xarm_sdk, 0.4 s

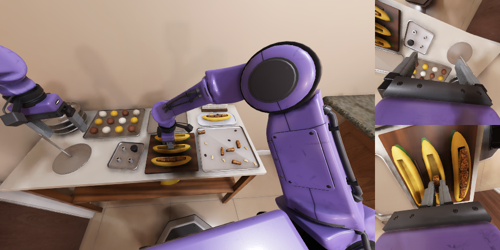R 470 -13 80, 0 1 -100, -99 17 0, 14. L 480 320 265, 0 0 -100, 0 100 0, 94. Base. Camera 127 -17 591, 65 -15 -74, -22 -98 0
right.set_servo_cartesian([470.5, -13.0, 79.6, 179.8, 0.4, -99.6])
right.set_gripper_position(128)
left.set_servo_cartesian([479.6, 320.0, 265.2, -180.0, 0.0, 180.0])
left.set_gripper_position(850)
base.move(0.0, 0.0, 0.0)

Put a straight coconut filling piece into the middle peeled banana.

right.set_servo_cartesian([470.1, -12.2, 68.2, 180.3, 0.4, -99.6])
right.set_gripper_position(264)
left.set_servo_cartesian([479.8, 320.0, 265.2, -180.0, 0.0, 180.0])
base.move(-0.1, 0.0, 0.0)
